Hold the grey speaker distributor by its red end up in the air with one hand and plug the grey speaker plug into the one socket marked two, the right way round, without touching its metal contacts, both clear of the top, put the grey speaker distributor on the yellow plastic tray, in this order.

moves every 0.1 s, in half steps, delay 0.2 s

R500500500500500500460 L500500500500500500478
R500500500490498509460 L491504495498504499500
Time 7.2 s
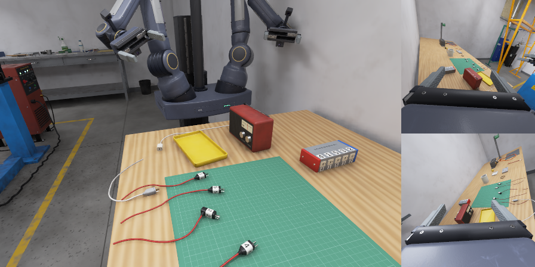C526 R460509424574516435435543437110e444448514 L577510474470509405405487529110e549449560

R500500500474494524460 L480508484496512500500
R500498500455490541500 L464516470494520498500
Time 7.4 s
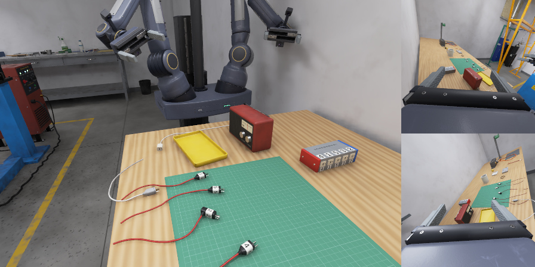C526 R460509423574516435435539435110e443448514 L576510473469508405406487530110e550449560

R500498500439488554460 L449522455495526496500
R502500501429486563460 L445522447498528495500
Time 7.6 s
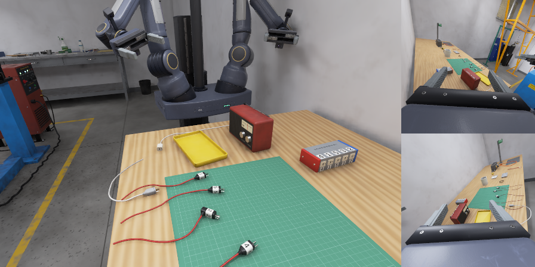C526 R460509423574516435433518428086e443448514 L572512470462507408408488537088e557449558

R499500502423484569460 L446522445501528492500
R499500502422482571500 L451518449504526489500
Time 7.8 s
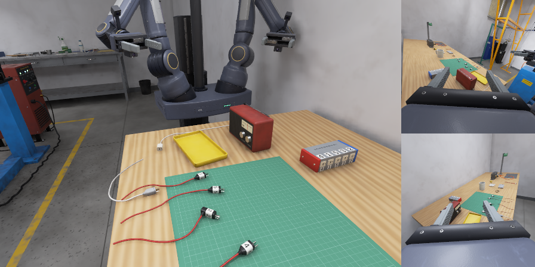C526 R460509423574516434437483425057e443448515 L566514464452506412412490547088e566450555

R500500500423482569500 L456514453507522488500
R500498500421482569500e499500497 L461512456510520485500
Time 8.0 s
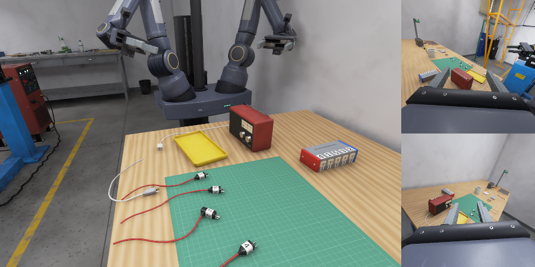C526 R460509424574516435451446431031e442449516 L561517458444510418417493556088e572451551

R499498502421484569500 L466510459513518482500
R499500502427486564500 L471506463514514480500
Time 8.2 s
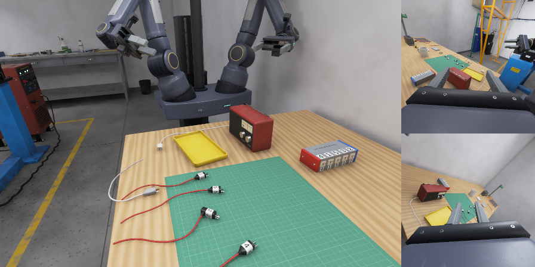C526 R460509423574516435473418450031e442449515 L556518453438516423422495562088e576451549

R499500502436486557500 L471504468513512477500
R499502497455486541500 L474502471514512475500
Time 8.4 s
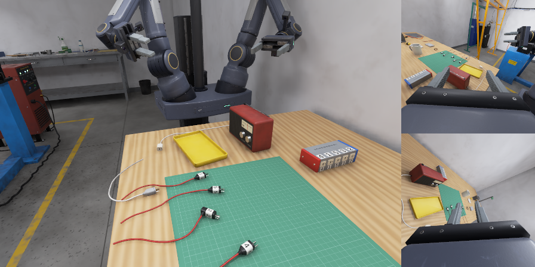C526 R460509424574515434497403475031e442449516 L553519449435525428425498566088e578452547

R501504492476488523500 L479502475514510473500
R503510482486484514500 L482502478512506473500
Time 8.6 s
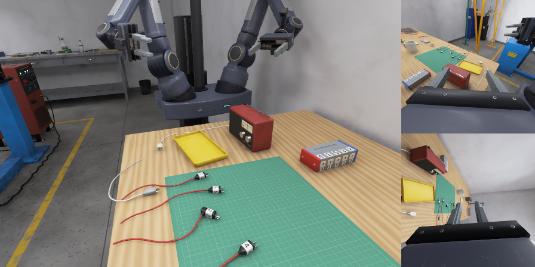C526 R460509423575515436515401493031e440449515 L550519445435534432428501570088e578452546

R504516474486476514500 L484500481513506471500
R504524467485472516500 L485500484512506468500
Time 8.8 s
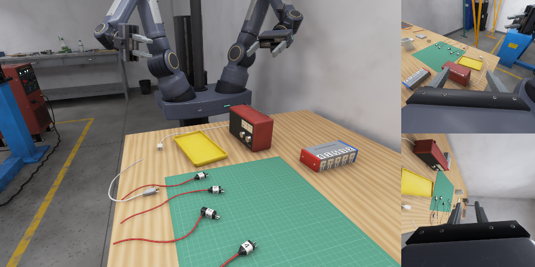C526 R461510421578516439520402500031e438449511 L548520443437544436431505572088e579452546

R506526468485470518500 L489500485509504469500
R506528468484470520500 L490500488508502469500
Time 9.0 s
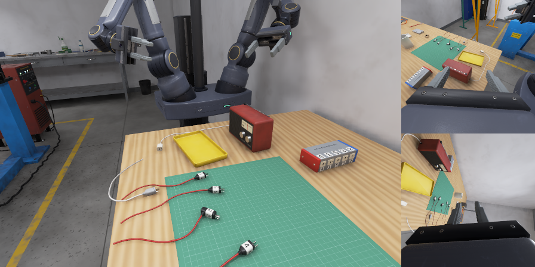C526 R461513418583518447526404508031e434449503 L546520441441555440433510574088e579452545

R506530466484470520500 L492500488506500468500
R505532463484472520500 L495502490506500468500
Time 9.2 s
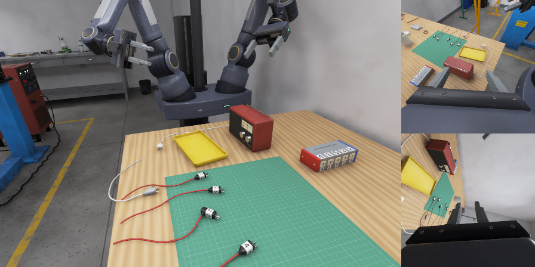C526 R462516414587521456532407517031e430451494 L545520439448563442436515575088e579452545

R506534462484472520500 L497502490503500469500
R506536462484472520500 L500504489501498468500
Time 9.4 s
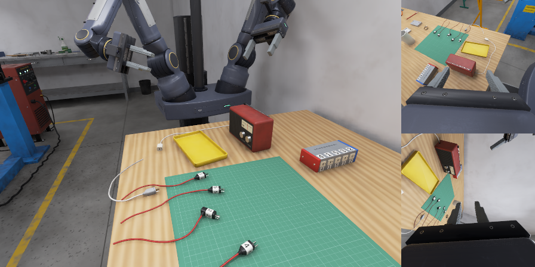C526 R462520409590526464536411527031e427453486 L545520438456570444438521575088e579452543

R506536462482472519500 L500504489501498468500
R507536460482472519500 L502506488500500470500
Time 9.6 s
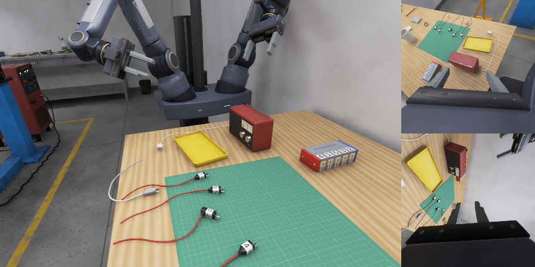C526 R463524405591530473539415536031e425455479 L544521436465575444441528575088e579452542

R505538459484474520500 L506508485500498472500
R505538457484472520500 L507510481497498473500
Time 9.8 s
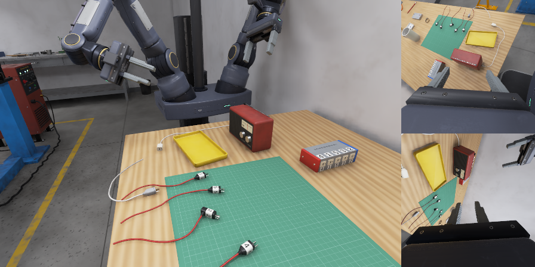C526 R464528400592535481540421546031e424459471 L544521434474579444444534575088e580452539

R505536457484472520500 L508512479497500473500
R504536456481472521500 L511514476498500476500
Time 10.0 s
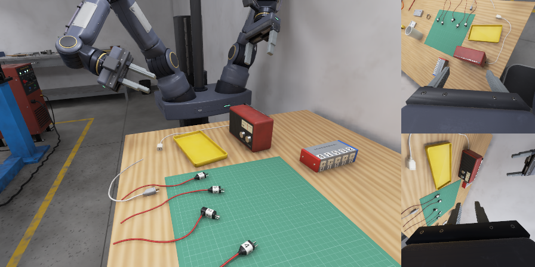C526 R464533395590541488540427555031e424462464 L545523432482581444447541575088e580452536

R504536455481474521500 L513516471498498478500
R504536455482474519500 L514520469499498480500
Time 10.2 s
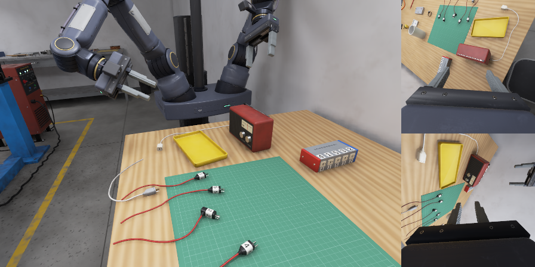C526 R465537390588547495539434564031e424466458 L546524429490582443452546575088e580452532

R504534455482474519500 L513522464500500483500
R502532454483474522500 L517524460502500484500
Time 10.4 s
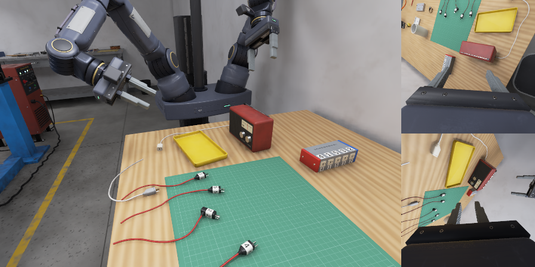C526 R465541385584554501536442573031e425470451 L547527425497582443455550574088e579452527

R502532454481472521500 L519528456503500486500
R502530454481474521500 L520530452504500489500
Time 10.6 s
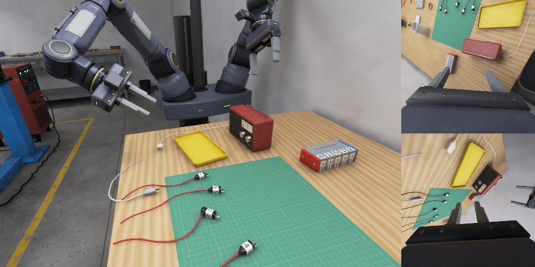C526 R465545379580560506533449580031e427474446 L549529420502583444458552575088e578453521

R502528454481474521500 L520532448506500489500e503522430
R500528453481474521500 L523534445509500493500
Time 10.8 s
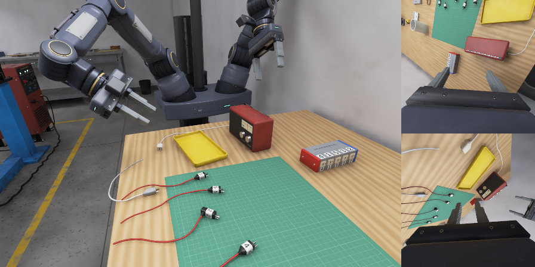C526 R466549374574566509528457586031e429479441 L551533415505583445460552576088e578455514

R502526456481474521500 L524536441510500495500
R501524458481474521500 L525538439510502495500
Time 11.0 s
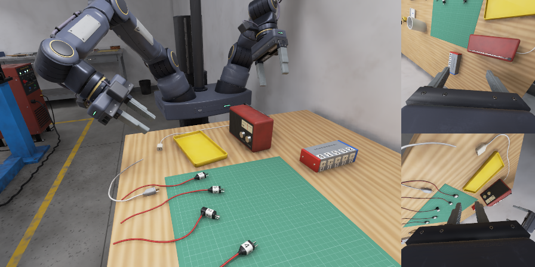C526 R466552368567573512521465591031e432483436 L554537408508585448462550577088e579458506

R499522457481472521500 L526540435512502496500
R498520459481472521500 L525540433516500497500
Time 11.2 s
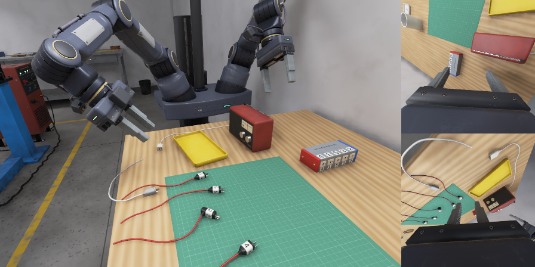C526 R466555363560579513514473595031e435488432 L556541401509587452463548580088e579462498

R500520461481474521500 L525540433518500498500
R501518464481474521500 L525540434515502499500
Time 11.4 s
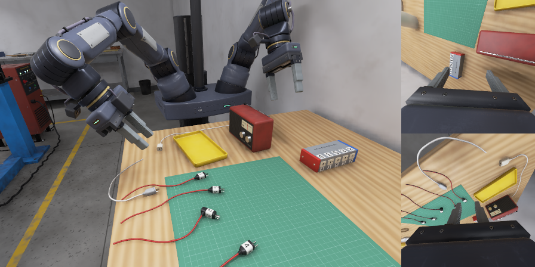C526 R465557358552584514506481598031e439493428 L559546394510590458464543583088e578468489

R499518468481472523500 L526540435517502500500
R500516472483472522500 L524536441518500498500
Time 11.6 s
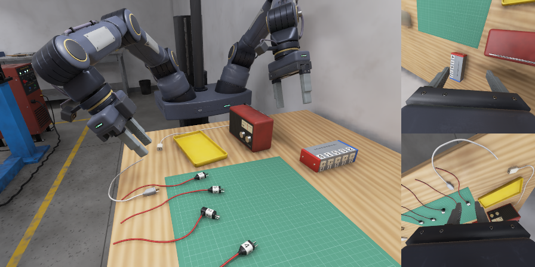C526 R465560354544589513497488599031e443497425 L562551386510593464465537586088e577475480

R499516474484472520500 L521532444517502496500
R500518478486472520500 L518530451513502494500
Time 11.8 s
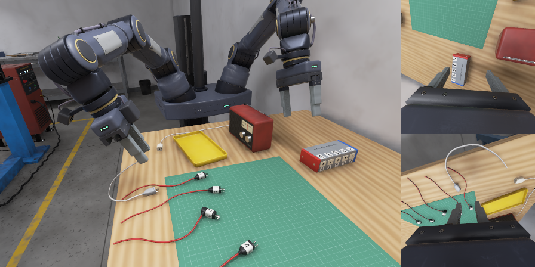C526 R465562350535593511487493599031e446501423 L565555379510595471465531589088e575484472

R498518482486470520500 L515528459511502493500
R500516489489474517500 L512520473509502493500
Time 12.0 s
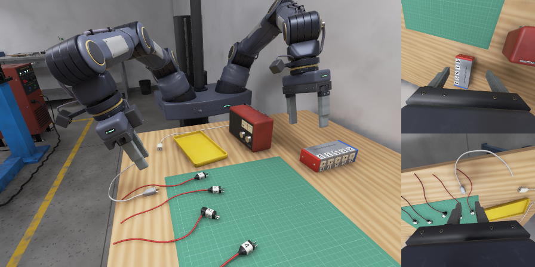C526 R465564347527596509476497597031e450505421 L566559373512597477466526591088e570493465

R500512496493482512500 L507512488505502493500
R499508502495490507500 L503506497502502494500
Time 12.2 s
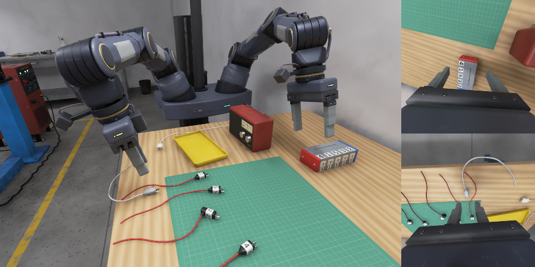C526 R465566346520598508466499594031e452508420 L568561370514597481468523592088e565502460

R500506504 L504506501
R502504505499500502500 L501506503
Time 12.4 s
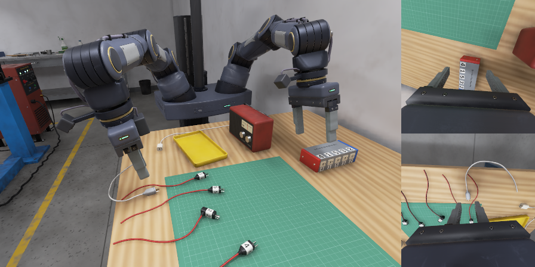C526 R464567345517598507462500593031e453507420 L568562369515597482469522592088e563505458

L501502503
R502500505 L501500503
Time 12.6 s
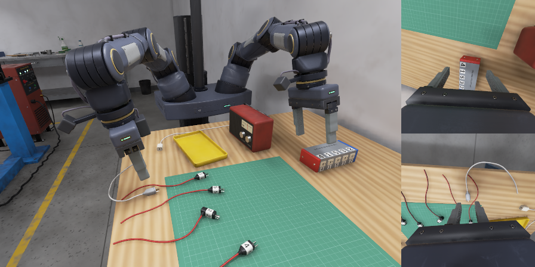C526 R465568345516598507462500593031e454507420 L568563369516597482469522593088e563505458

hold
hold
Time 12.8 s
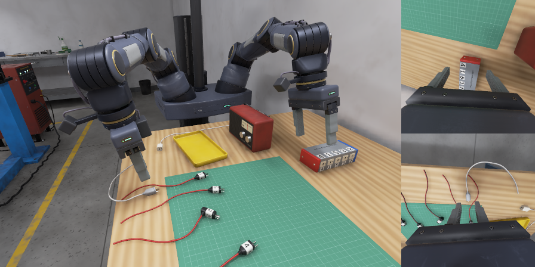C526 R465568345516598507462500593031e454507420 L568563369516597482469522592088e563506458

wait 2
L502498505
R501496509 L504498508
L503496510
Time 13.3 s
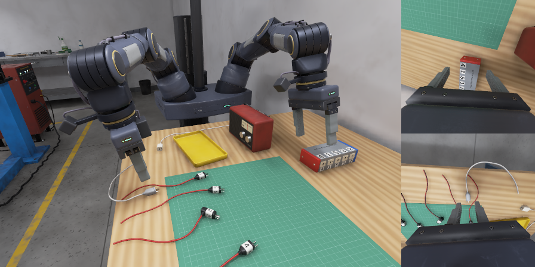C526 R465568345516598507462500593031e454507420 L568563369516597482469522592088e563505458

hold
R502498505
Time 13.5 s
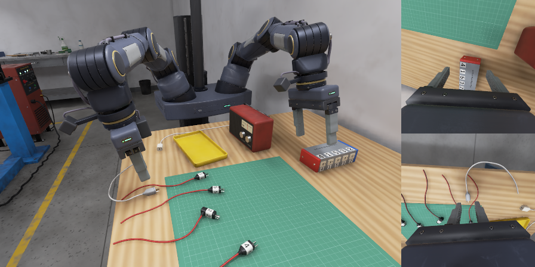C526 R465568346516598507462500593031e453505421 L568563369516597482469522592088e564504459

hold
hold
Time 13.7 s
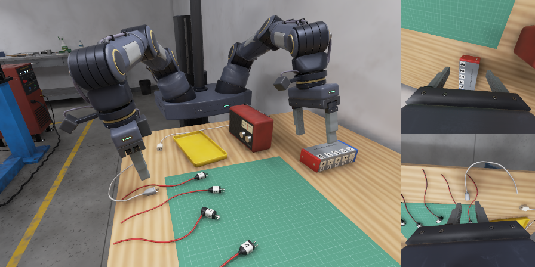C526 R465568346516598507462500593031e453505421 L568563369516597482469523592088e564504459

L501500503501508498500
L501500503501518496500
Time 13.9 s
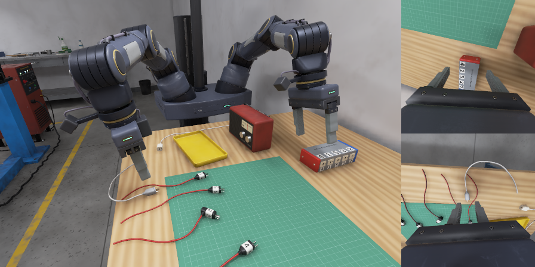C526 R465568346516598507462500593031e453505421 L568563369516597482469522592088e564504459

L500498504504526495500
L500498504504532495500
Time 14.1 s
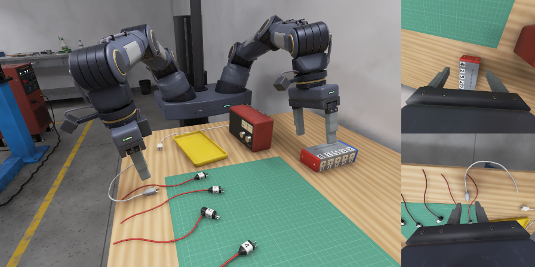C526 R465568346516598507462500593031e453505421 L568563369516597482473522594088e564504459

L500500504505534493500
L503498503507536494500
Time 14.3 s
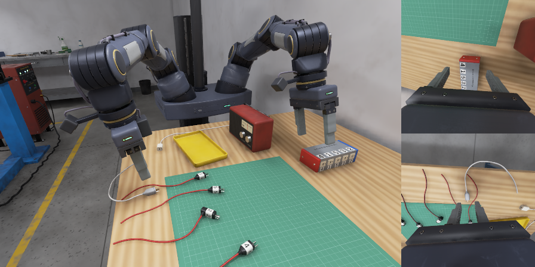C526 R465568346516598507462500593031e453505421 L568563369516597482484521596088e564504459

L501498503507536494500
L499500504505536493500
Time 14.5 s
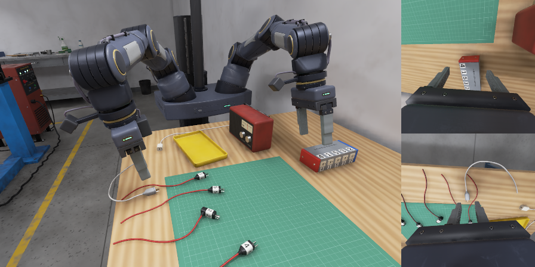C526 R465568346516598507462500593031e453505421 L568563369516597481498519598088e564504459

L500498504505536493500
L502498505505536493500
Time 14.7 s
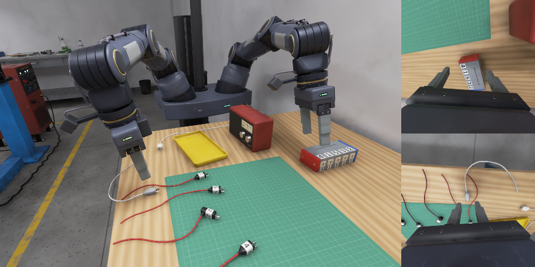C526 R465568346516598507462500593031e453505421 L568563369516597482512517598088e564504459

L500498504507536492500
L501498503507534492500
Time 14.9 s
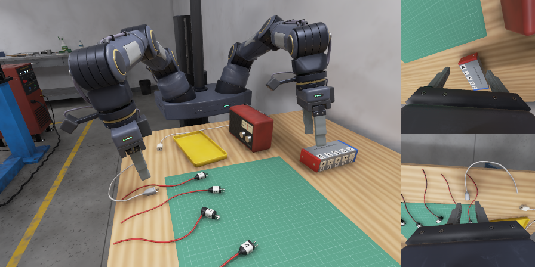C526 R465568346516598507462500593031e453505421 L568563369516597481526514595088e565504459

L501500503505536493500
L502500505505536493500e509508499
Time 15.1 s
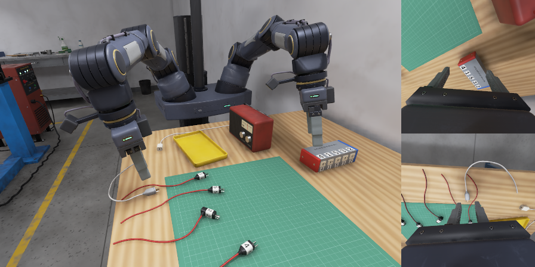C526 R465568346516598507462500593031e453505421 L568563369516597482539511591088e564505458

L502498505505534493500
L499500504507536494500
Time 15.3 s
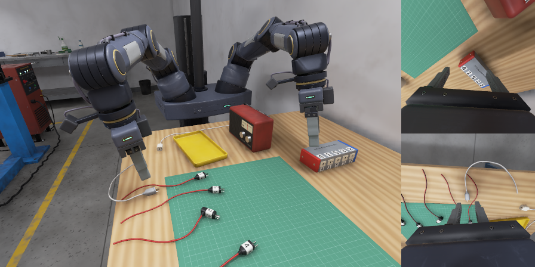C526 R465568346516598507462500593031e453505421 L568563369516597481552508585088e565505459

L499498504507536494500
L499498504505536493500
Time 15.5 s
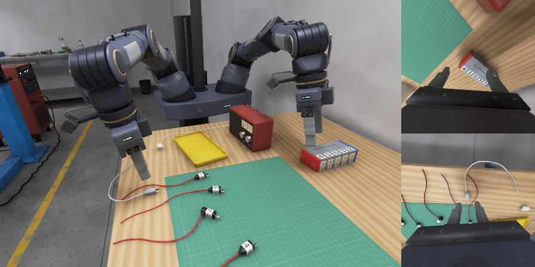C526 R465568346516598507462500593031e453505421 L568563369516597481563504577088e565505459

L501498503505536493500
L502498505505536493500
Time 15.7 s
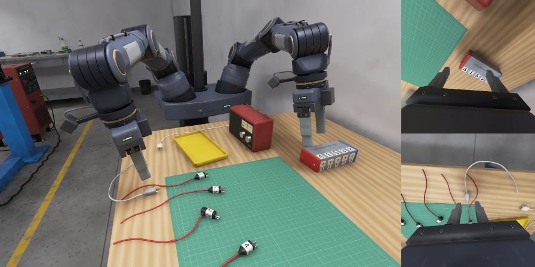C526 R465568346516598507462500593031e453505421 L568564369516597482573501568088e565505459

L500500504505536493500
L501498503507536494500
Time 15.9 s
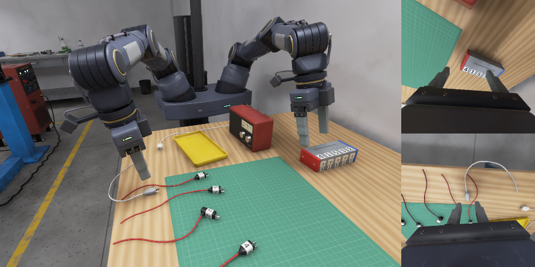C526 R465568346516598507462500593031e453505421 L568563369516597481582497557088e566505459

L501498503507536492500
L500498504505536491500
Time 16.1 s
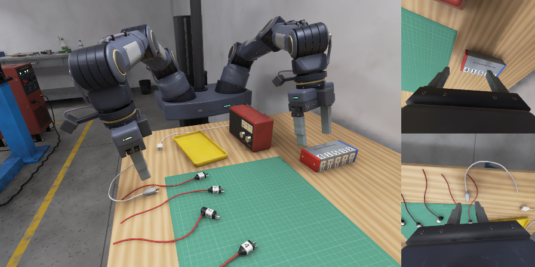C526 R465568346516598507462500593031e453505421 L568563369516597481589494545088e565506458

L502498505505536493500
L503498503505536493500
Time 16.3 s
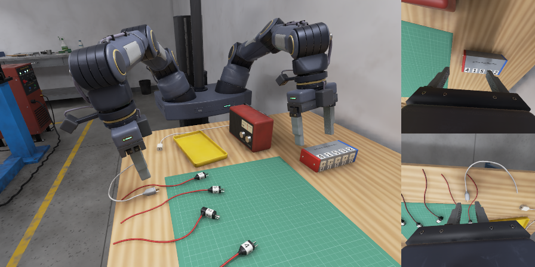C526 R465568346516598507462500593031e453505421 L568563369516597482594490532088e565506458

L501500503505536493500
L500500504507534494500
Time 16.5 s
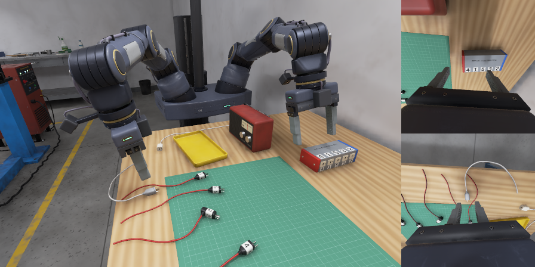C526 R465568346516598507462500593031e453505421 L568563369516597481598487518088e565506459

L500500504507536494500
L500500504505536493500
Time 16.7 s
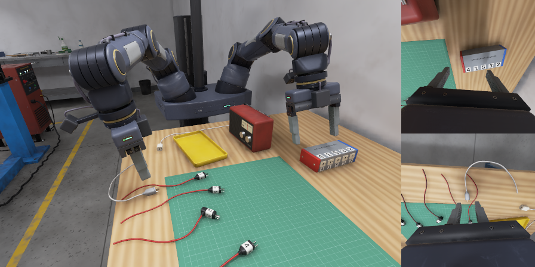C526 R465568346516598507462500593031e453505421 L568563369516597481599485504088e565506458

L502498505505536493500
L500500504505534493500
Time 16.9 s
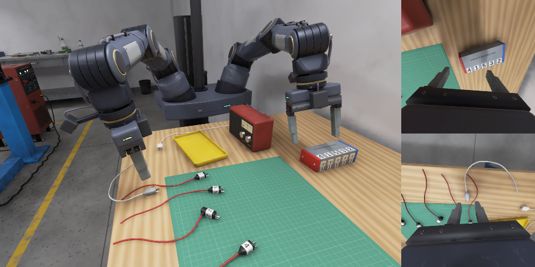C526 R465568346516598507462500593031e453505421 L568564369516597481598482490088e566506459

L501502503505534493500
L501500503507536494500
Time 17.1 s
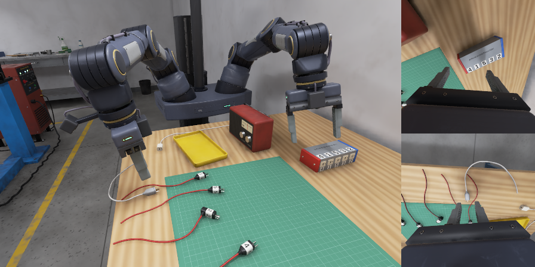C526 R465568346516598507462500593031e453505421 L568564369516597481595480477088e566506459

L500500504507536492500
L500500504505536491500
